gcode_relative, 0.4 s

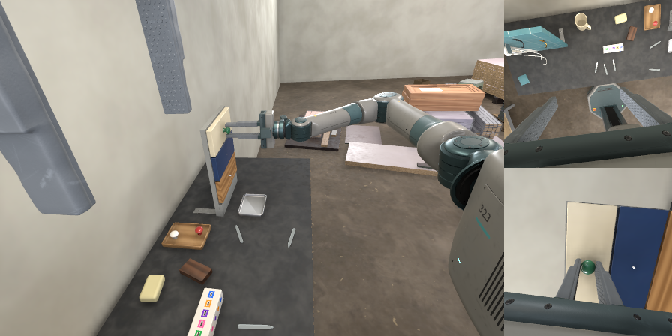R 709 -535 310, 100 -1 0, 0 7 -100, 29. L 561 199 625, 0 0 -100, 0 -100 0, 128. Base. Camera 448 355 691, 18 -84 -51, -98 -16 -8

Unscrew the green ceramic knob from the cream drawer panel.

T1 G91 G1 X-0.2 Y0.0 Z0.4 A-47.4 B0.2 C-0.2 S0.0
